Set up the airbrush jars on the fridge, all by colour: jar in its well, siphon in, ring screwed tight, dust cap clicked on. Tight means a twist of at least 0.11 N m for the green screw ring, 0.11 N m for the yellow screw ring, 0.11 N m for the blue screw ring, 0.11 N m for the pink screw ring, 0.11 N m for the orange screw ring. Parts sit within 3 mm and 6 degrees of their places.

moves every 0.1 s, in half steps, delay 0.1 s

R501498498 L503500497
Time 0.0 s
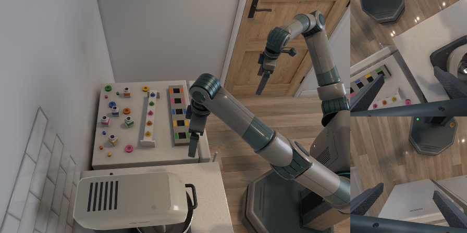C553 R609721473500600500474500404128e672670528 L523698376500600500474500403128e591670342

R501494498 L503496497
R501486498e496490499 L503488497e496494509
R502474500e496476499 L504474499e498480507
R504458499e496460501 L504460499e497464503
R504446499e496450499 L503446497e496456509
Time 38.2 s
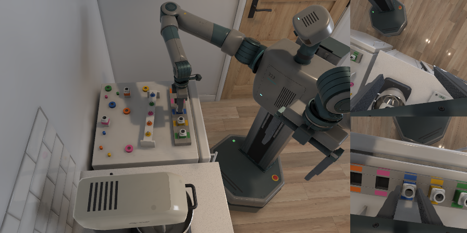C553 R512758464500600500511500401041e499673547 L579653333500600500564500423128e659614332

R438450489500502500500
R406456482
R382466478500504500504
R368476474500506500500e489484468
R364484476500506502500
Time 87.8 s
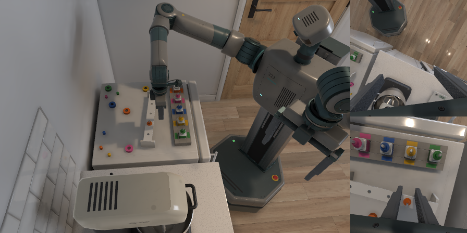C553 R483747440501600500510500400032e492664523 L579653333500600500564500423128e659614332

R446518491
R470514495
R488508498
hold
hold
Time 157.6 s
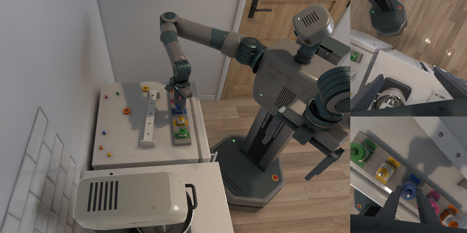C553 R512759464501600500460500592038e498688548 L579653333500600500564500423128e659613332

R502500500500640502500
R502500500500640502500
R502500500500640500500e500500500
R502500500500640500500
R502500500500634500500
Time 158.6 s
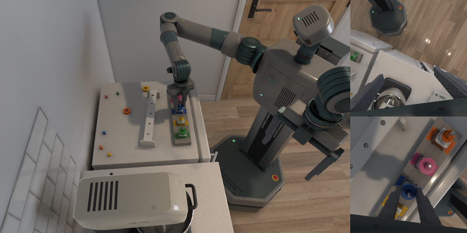C553 R512759464501600500587499550038e498688548 L579653333500600500564500423128e659613332

hold
hold
R502500500500454500510
R502500500500408500507e498496496
R502500500500372500500
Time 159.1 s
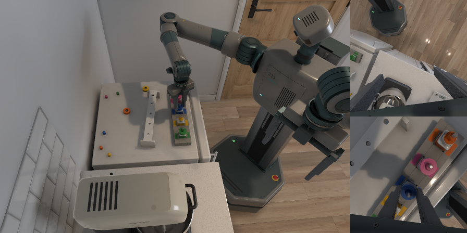C553 R512759464501600500567499574045e498688548 L579653333500600500564500423128e659613332

R502498500500362500500
R502498500498360500500e500498500
R502498500498358500500
R502496500498358500500
R502496500500358502500
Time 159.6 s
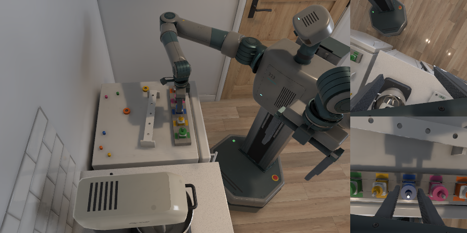C553 R512759464501600500481500598045e498688548 L579653333500600500564500423128e659613332

R502498500500360502500e498496496
R502498500500360500500
R502498500500360500500
R502498500500360500500
R502498500500360500500e498500500
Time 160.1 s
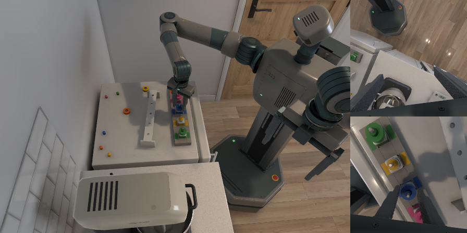C553 R512759464500600500406500533045e498688547 L579653333500600500564500423128e659613332

R502498500500360500500 Le494504496
R502498500500358500500e500494502
R502498500500358500500
R502496500500358500500
R504496500500360500500
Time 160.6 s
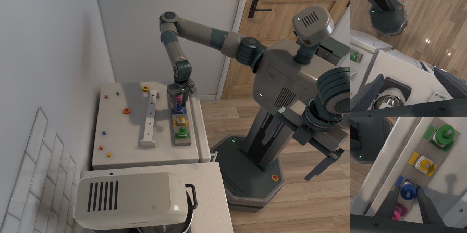C553 R512759464499600500431500428045e498687548 L579653333500600500564500423128e659614332

R504498502500360500500e500500498
R502498500500374500485
R502498500500450500500
R502500500500540500500
R502500500500606500500e498500494
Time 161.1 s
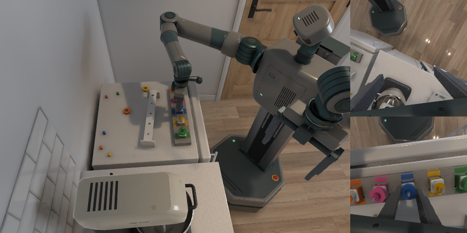C553 R512759464500600500473500404038e498688548 L579653333500600500564500423128e659613332

R502500500500632500500
R502500500500638500500
R502500500500638500500e498498498 Le496502500
R502500500500638500500
R502500500500638500500
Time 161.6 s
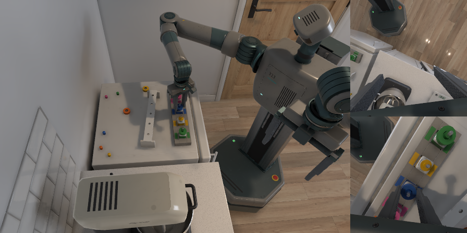C553 R512759464500600500405500470038e498687548 L579653333500600500564500423128e659613332

R502500500500640500500
R502500500500640502500e498500496
R502500500500640502500
R502500500500638502500
R502500500500640500500e500498500
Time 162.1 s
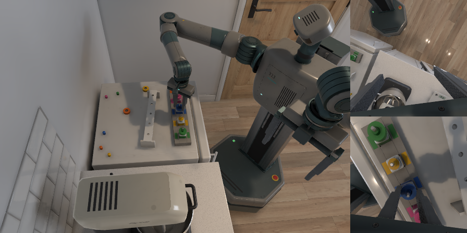C553 R512759464500600500432500573038e498688547 L579653333500600500564500423128e659613332

R502500500500640500500
R502500500500640500500
R502500500500636500500
R502500500500616500500
R502500500500594500500e500498500
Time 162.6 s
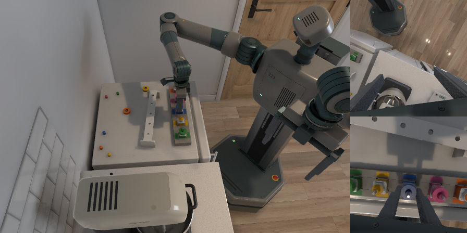C553 R512759464501600500514500599038e498688548 L579653333500600500564500423128e659614332

R502500500500576500500
R502500500500570500500
R502500500500568500500
R502500500500564500500
R502500500500544500500
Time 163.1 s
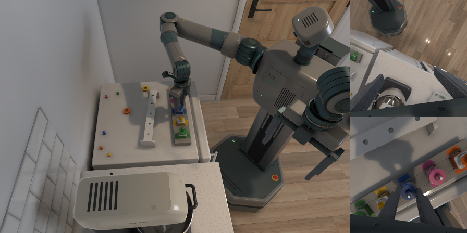C553 R512759464501600500566500575038e498688548 L579653333500600500564500423128e659614333

hold
R502500500500508500500
hold
hold
hold
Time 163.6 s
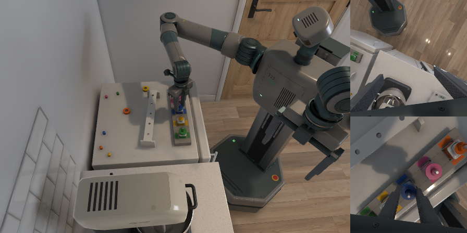C553 R512759464501600500571500571038e498688548 L579653333500600500564500423128e659614333

R502500500500454500510
R502498500500406500508
R502498500500372502500
R502496502500372502482e498500494
R504498502500426500500
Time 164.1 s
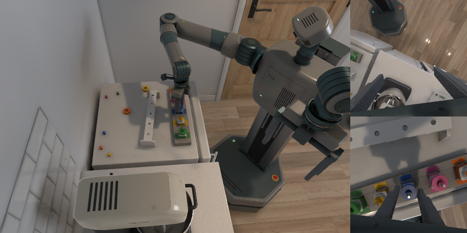C553 R512759464500600500510500600037e498689548 L579653333500600500564500423128e659614332

R502498500500488500500
R502498500500536500500
R502498500500556500492
R502498500500560500500
R504498500500562500500e500494498
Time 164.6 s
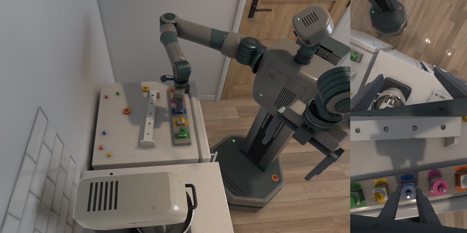C553 R512759464500600500534500594037e498689548 L579653333500600500564500423128e659614332

R504498500500562500500
R504498500500562500500
R502498500500562500500
R502498500500560500500
R502498500500544500500
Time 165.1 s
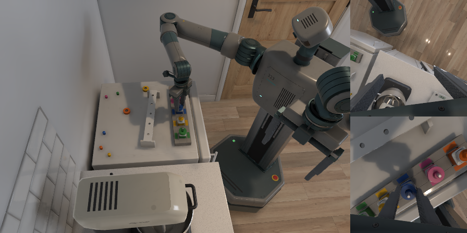C553 R512759464501600500568500573039e498688548 L579653333500600500564500423128e659615333

hold
hold
hold
hold
R502498500500502500511
hold
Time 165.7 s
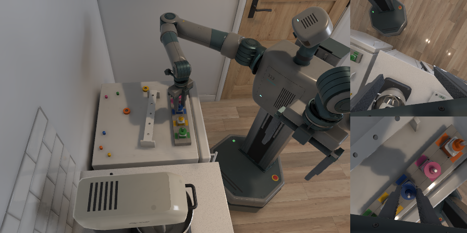C553 R512759464501600500575500567039e498689548 L579653333500600500564500423128e659615333

hold
hold
R502492500500496500500
R502482502500484500500
R502464500500464502500
R502444500500438502500
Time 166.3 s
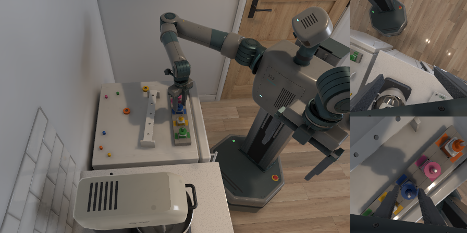C553 R512758464501600500572499570049e498688548 L579653333500600500564500423128e659615333

R494440500500412500500e500474500
R476448502500394500500
R456466503500386500500
R436482503500384500500
R420494505500386500507
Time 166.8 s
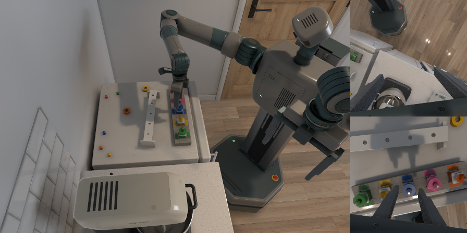C553 R506748465501600500503500600049e499685549 L579653333500600500564500423128e659615333

R412502504500388500500
R410508506500390502500e500502500
R410512504500390502500
R408514504498388502500
R406518504498386502500
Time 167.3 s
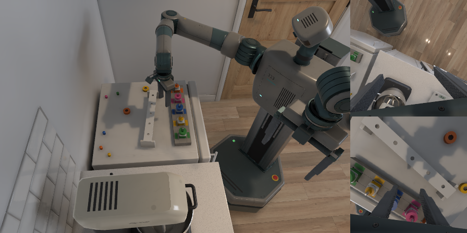C553 R486750466501600501429500570056e499686549 L579653333500600500564500423128e659614333

R406520504498386502500
R406522504500386502500
R408522504500386502500e488508478
R408526504500386504500e486506472
R408526504498386504500e486506472
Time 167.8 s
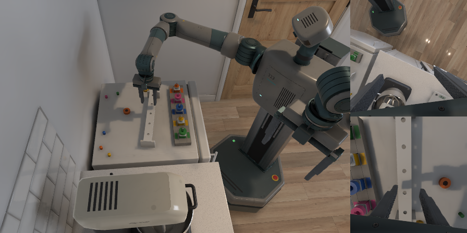C553 R466755467501600500400501494056e497688546 L578653333500600500564500423128e659614332

R410530504498386502500e485506466
R410532502498386502500
R414534503500386502500
R422538503500390504500
R432538503500400504500
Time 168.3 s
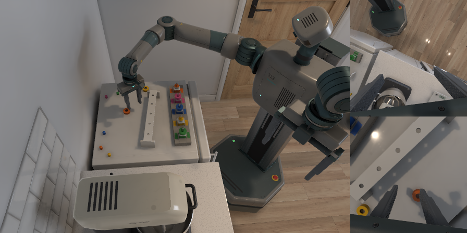C553 R447762468501600500437500422056e494690539 L578653333500600500564500423128e659614333

R452536503500422502500
R472526502500446502500
R490516500500470502500
hold
hold
